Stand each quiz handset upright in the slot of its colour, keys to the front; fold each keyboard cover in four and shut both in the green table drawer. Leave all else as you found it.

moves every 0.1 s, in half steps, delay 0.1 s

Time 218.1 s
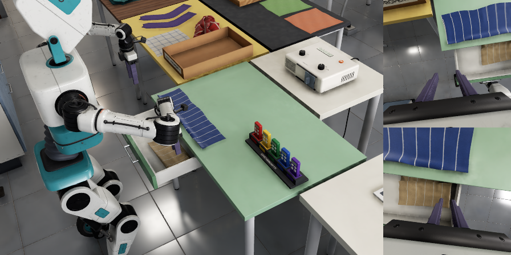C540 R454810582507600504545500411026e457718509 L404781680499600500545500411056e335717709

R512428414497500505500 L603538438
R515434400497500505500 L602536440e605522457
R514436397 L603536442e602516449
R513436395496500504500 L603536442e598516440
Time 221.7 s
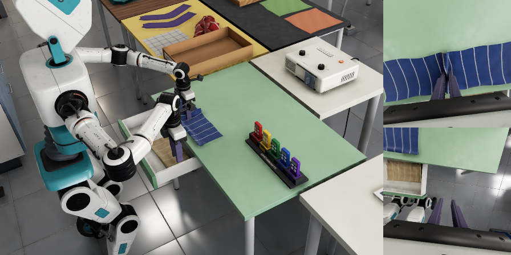C540 R461771529500600500545500410026e427706462 L466813642501600500545500411011e395733664

L490518497499500502495
L492518498499500502495
hold
hold
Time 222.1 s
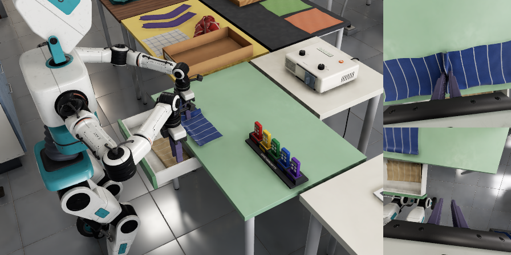C540 R461771529500600500545500410026e427706462 L465813641501600500545500411010e394733664

L492488498
L492454498
L499420502e502458523
L500402500
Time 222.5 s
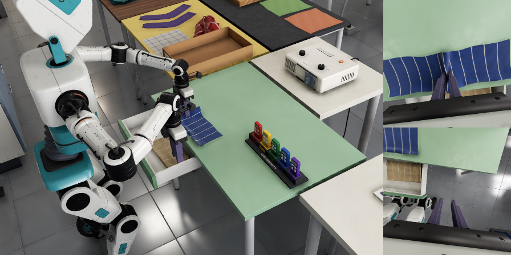C540 R461771529500600500545500410026e427706462 L464807641501600500545499411010e394732666

L500396500
L500394500
L500392500
L498392499
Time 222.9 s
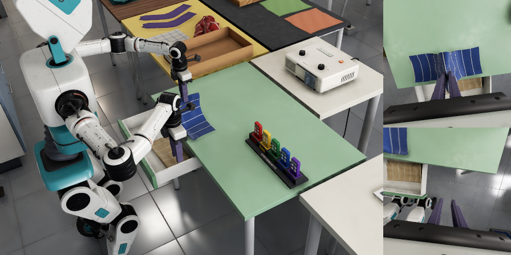C540 R461771529500600500545500410026e427706462 L464784641501600500545499411010e395721670

L498392499e508442497
L499394497e508438493
L494402490e507442490
L486418475
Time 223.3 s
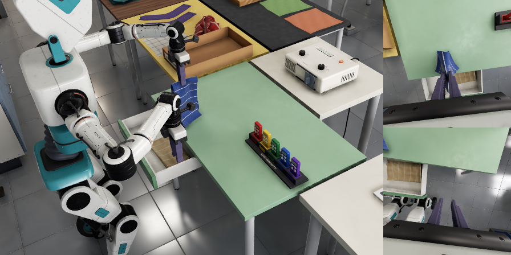C540 R461771529500600500545500410026e427706462 L464760641500600500545499411010e396709670

L473448444503500499500
L457474413502500496500e503476495
L447492397502500496500e501480494
L442498392502500496500e506480483
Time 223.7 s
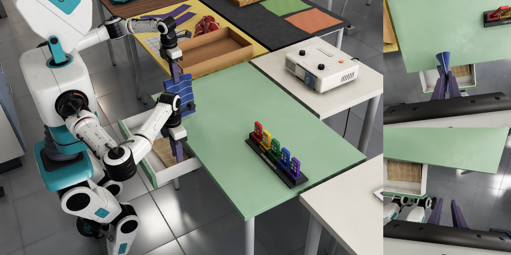C540 R461771529500600500545500410026e427706462 L457750627503600502545500411010e396701669

L442500388502500496500e509476473
L441502390e514480464
L449514405499500497500
L463530427
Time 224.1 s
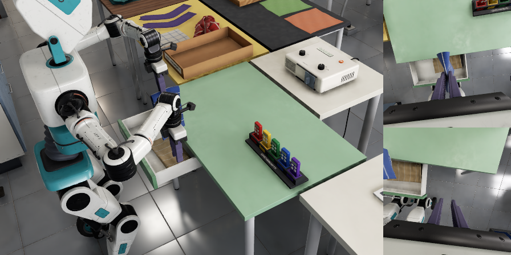C540 R461771529500600500545500410026e427706462 L444751603505600503545501411010e398697663

L481550459
L492566485
L499574497
L499576502
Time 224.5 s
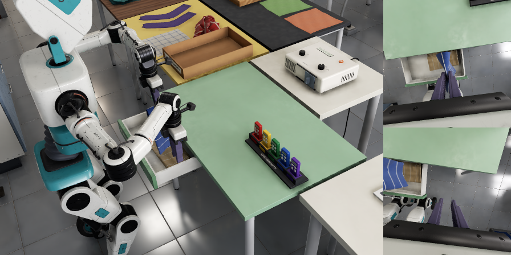C540 R461771529500600500545500410026e427706462 L440762595506600503545500411010e401702659

L497574505
L495570513
L487562529
L478554543
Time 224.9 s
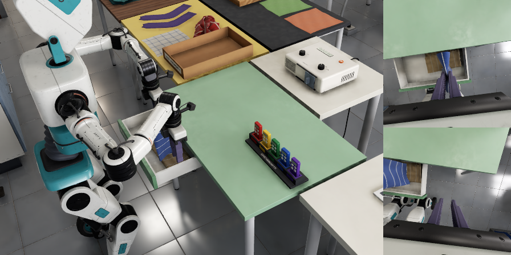C540 R461771529500600500545500410026e427706462 L439778597506600503545500411010e400711661

L475548550
L473546554
L471548553
L473548554502500501500
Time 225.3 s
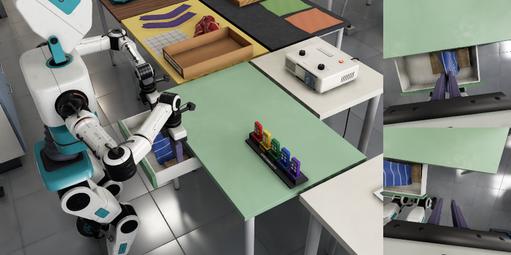C540 R461771529500600500545500410026e427706462 L434789609506600503545499411010e395717671

L474550552
L474550552
L474550552
L474550552
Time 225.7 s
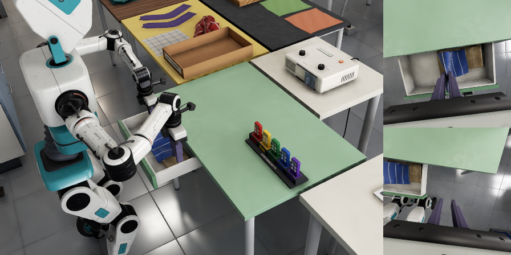C540 R461771529500600500545500410026e427706462 L428800620506600503545500411010e387722681

L474550552
L474550552
L475550550
L475550550
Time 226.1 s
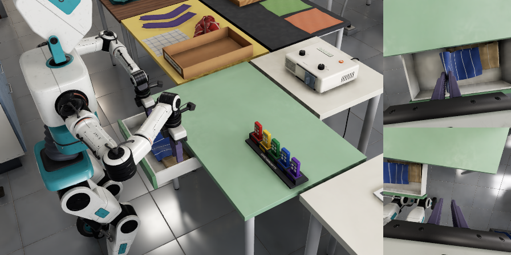C540 R461771529500600500545500410026e427706462 L422811631506600503545500411010e378727689

L474550552e459510528
L474552552e460506527
L474550552
L474550552
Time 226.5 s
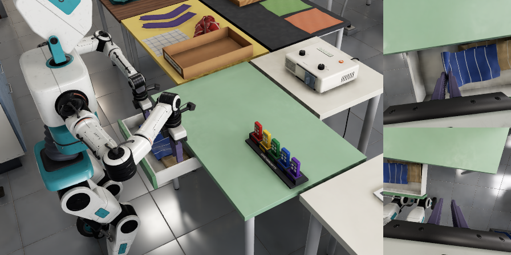C540 R461771529500600500545500410026e427706462 L417822643506600503545500411010e369730695

L474550552
L475548550500500500516
L479540541
L486528529
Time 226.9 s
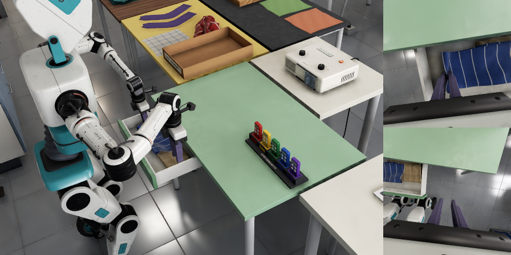C540 R461771529500600500545500410026e427706462 L411833653506600503545500411012e360733699

L494514517
hold
hold
hold
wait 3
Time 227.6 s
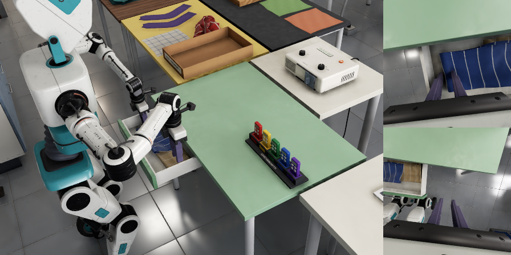C540 R461771529500600500545500410026e427706462 L410836656506600503545500411026e357734700

R469518536500522500500 L500458500
R437534571501544498500 L500416500e491458518
R427540586501552498500 L502400501e490448520
R431538588501552498500 L499402502500500500506e489450517
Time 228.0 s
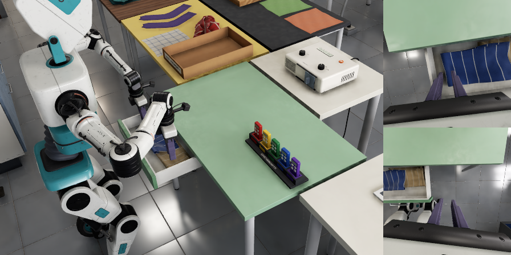C540 R452776539501600500525500403026e431706465 L410824656506600503545500411026e356729702

R438540592503552499500 L496404504e486452515
R440540597505552498500 L488404514499500502536e473452518
R435540597505552498500 L473406531498500504500e454452519
R430540594504554500500 L460408549497500505500
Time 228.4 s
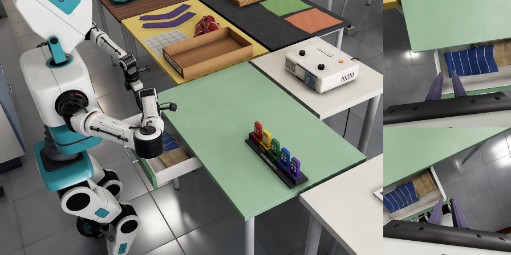C540 R439785559503600501486501401026e447706482 L408803658506600503545500411026e352718706

R421538590504554500500 L451410558496500507500
R414538582505552498500 L448410559498500508500
R408540575505552498500e520542638 L448410559498500508500
R407540569504554500500 L452418554
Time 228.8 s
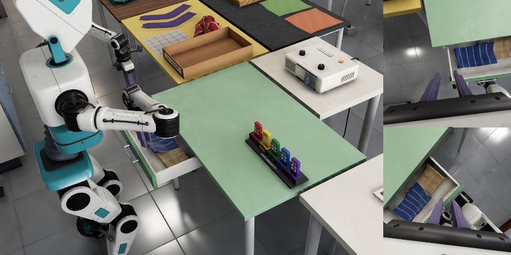C540 R421794578504600501449503414026e458712511 L398783671502600501545500411054e335709710

R413538570504554500500 L471450535498500504500
R418540573506552501500 L489482512
R427544573507550499500
R437550567505546498500
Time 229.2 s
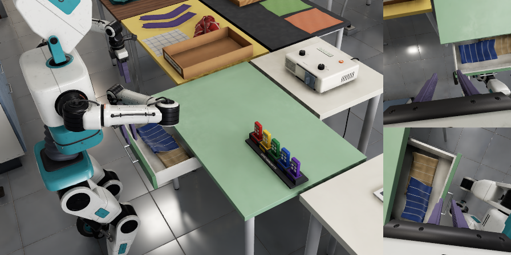C540 R404801591505600502423505437026e456725540 L392774677501600500545499411062e325706710

R459566542504528500500
R481574515
R495550502
hold
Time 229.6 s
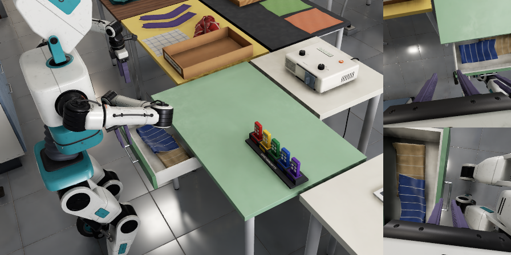C540 R395816601506600503411507455026e448737552 L392774677500600500545500411062e325706710

hold
hold
hold
R500500500
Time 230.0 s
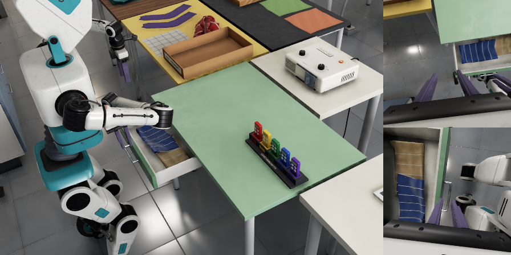C540 R395817601506600503411507455026e448738552 L392774677500600500545500411062e325706710

R498518499
R495550497
R495568497
R496566498
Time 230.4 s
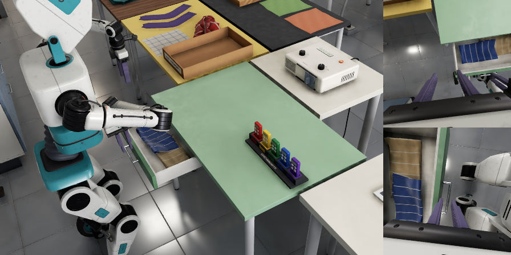C540 R394824601506600503411507455026e447741552 L392774677500600500545500411062e325706710

R504552502500500500500
R516534508
R534518517500500500493
R556508526502500496500
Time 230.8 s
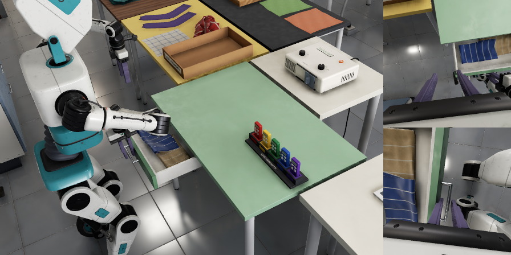C540 R395834601506600503411507455025e444746551 L392774677500600500545500411062e325706710

R576504536503500495490
R587500544504500493500
R596498549505502491500
R595498548506502492500
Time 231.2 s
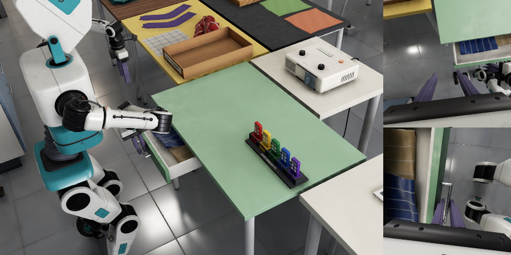C540 R411835609510599505411511455016e447742550 L392774677500600500545500411062e325706710

R595498548506500492500
R595498548505500491500
R588498542505500491500e503484513
R577498539505500491500e502484514
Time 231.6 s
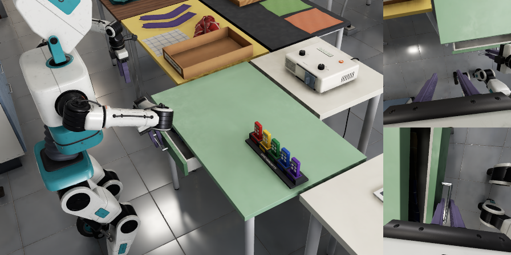C540 R431835619515598508412517456016e448739551 L392774677500600500545500411062e325706710

R561498531
R548498524
R536498518
R525498513
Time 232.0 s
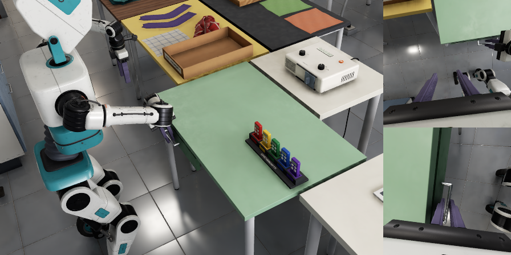C540 R444835626518598509412520456016e448737553 L392774677500600500545500411062e325706710

R512500506
hold
L502502501
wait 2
R502480501
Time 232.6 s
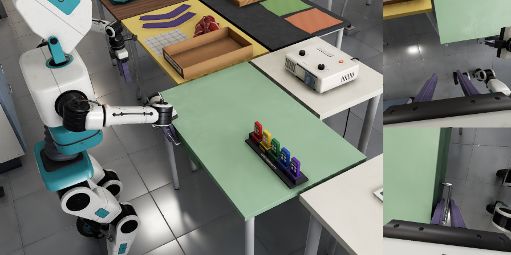C540 R445834626517598509412520456017e448736554 L392774677500600500545500411062e325706710

R495458497
R488434494
R481420493
R476420486
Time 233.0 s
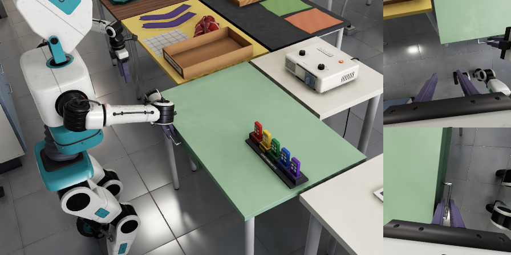C540 R444826626519598510413521456015e450732552 L393774677500600500545500411062e325706710

R479418485499500502506
R486422475497494501500
R493430461496484500531
R504438435490464502500
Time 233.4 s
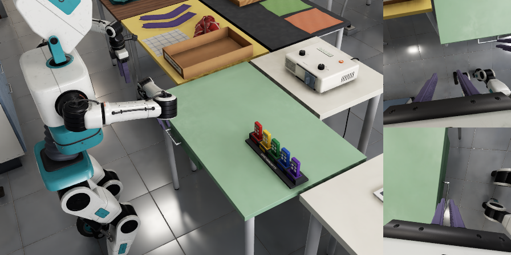C540 R440809622518598510413521455015e454723548 L392774677500600500545500411062e325706710

R514446415486446502537
R520452403485436504500
R523456397484434505500
R525458394485434504500
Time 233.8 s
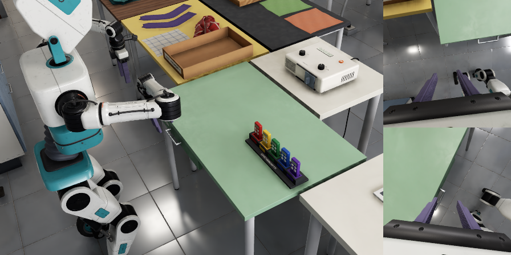C540 R442796605515599508435516425062e459712531 L392774677500600500545500411062e325706710

R525458394487432504500
R525458394488432505500e481462392
R526458395488434505500
R525458394490434506500
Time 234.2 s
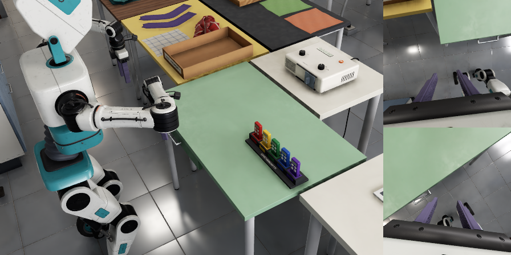C540 R448787582509599505479507402062e457704507 L392774677500600500545500411062e325706710

R526458392489434508500
R527456393490434506500
R525460403492436507500
R514476437495460506500
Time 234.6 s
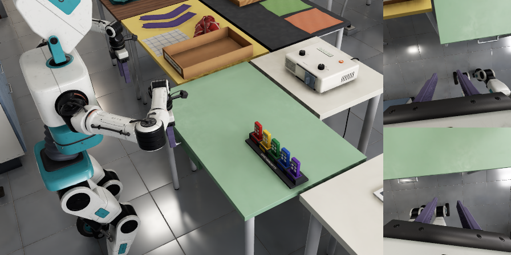C540 R453777559503600502528501404062e447701483 L392774677500600500545500411062e325706710

hold
hold
hold
hold
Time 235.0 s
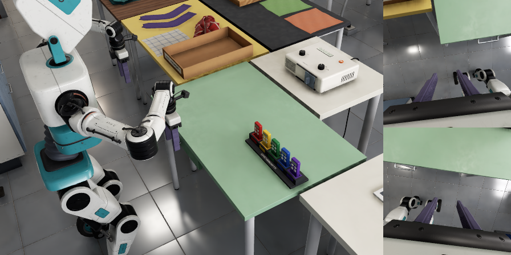C540 R455774552500600500545500411062e443702477 L392774677500600500545500411062e325706710

hold
hold
hold
hold
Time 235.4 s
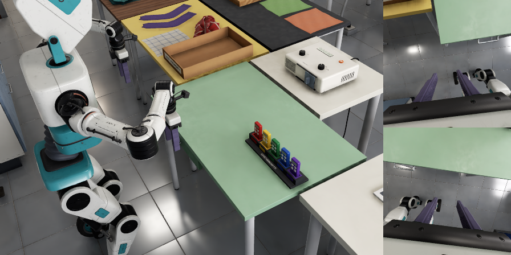C540 R455774552500600500544500410062e443702478 L392774677500600500545500411062e325706710

hold
hold
hold
hold
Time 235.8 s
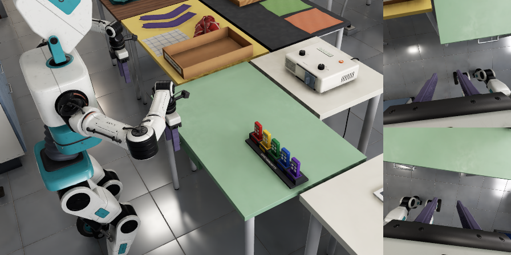C540 R455774552500600500544500410062e443702478 L392774677500600500545500411062e325706710

done
